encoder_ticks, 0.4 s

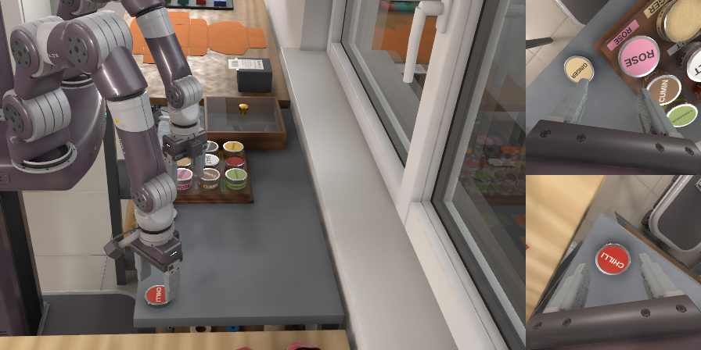R joints 42 20 39 103 1 18 -88, 301 -405 43, 0 1 -100, -70 71 1, 70. L joints -44 28 27 92 -1 32 -6, 351 -91 86, 1 0 -100, 77 63 1, 70. Torso joints 691. Base. Camera 376 -1296 893, 11 83 -55, 99 -9 6
2527,2277,2493,3223,2059,2249,1049,70,1547,2365,2354,3098,2042,2417,1977,70,691,0,0,2048

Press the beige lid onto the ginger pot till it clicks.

2526,2277,2493,3224,2059,2249,1050,70,1448,2422,2375,3069,2048,2369,1974,70,691,0,0,2048
